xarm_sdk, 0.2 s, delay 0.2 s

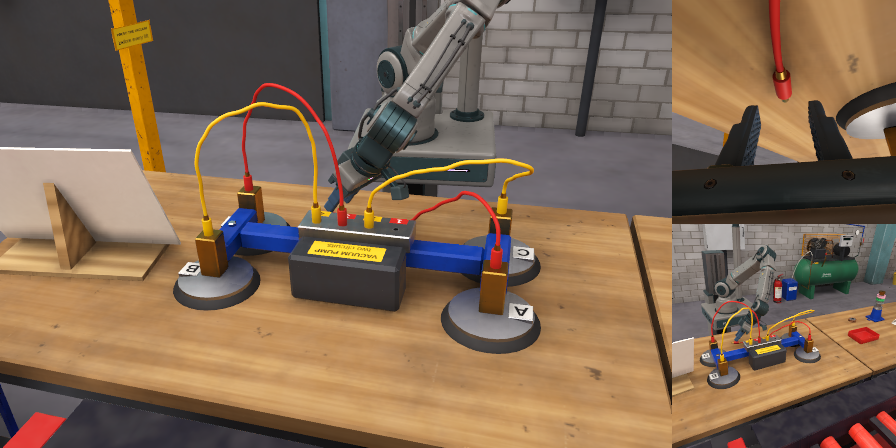R 462 -91 47, -30 -50 -81, 87 -50 -1, 41. Base. Camera 1527 136 606, -85 -19 -49, -19 98 -4
arm.set_servo_cartesian([462.0, -91.1, 46.8, -179.6, 35.6, 60.2])
arm.set_gripper_position(313)
base.move(0.0, 0.0, 0.0)

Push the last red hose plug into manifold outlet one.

arm.set_servo_cartesian([463.5, -90.0, 21.3, -179.9, 38.4, 61.4])
